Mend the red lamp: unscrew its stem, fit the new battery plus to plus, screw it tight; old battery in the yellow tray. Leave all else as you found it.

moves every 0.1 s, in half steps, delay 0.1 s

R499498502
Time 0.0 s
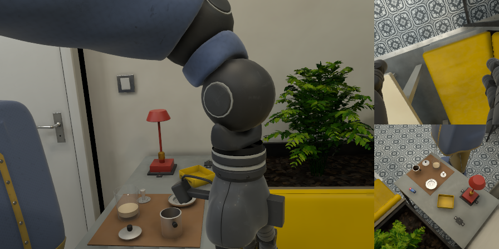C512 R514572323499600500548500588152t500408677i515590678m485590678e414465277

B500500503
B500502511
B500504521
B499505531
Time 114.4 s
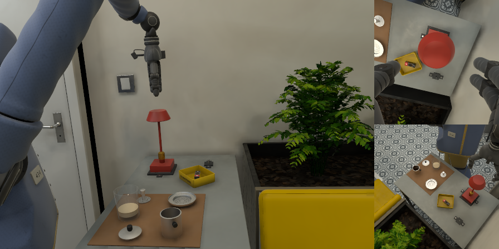C512 R466521537500600501488499599116t500430676i515569678m485568678e453432422

R497488501498500499500
hold
hold
hold
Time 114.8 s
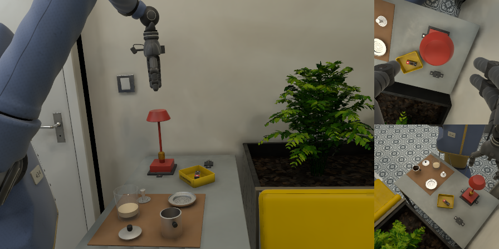C512 R466518537500600500488500599116t500430676i515569678m485568678e450431422

hold
hold
hold
hold
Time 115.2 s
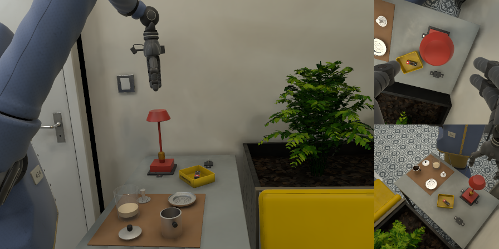C512 R466518536500600500488500599116t500430676i515569678m485568678e450431422

hold
R497498501
hold
hold
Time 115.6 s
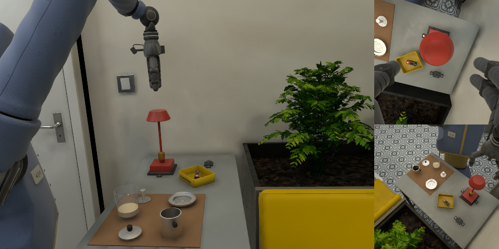C512 R466518537500600500488500599116t500430676i515569678m485568678e450431422

done
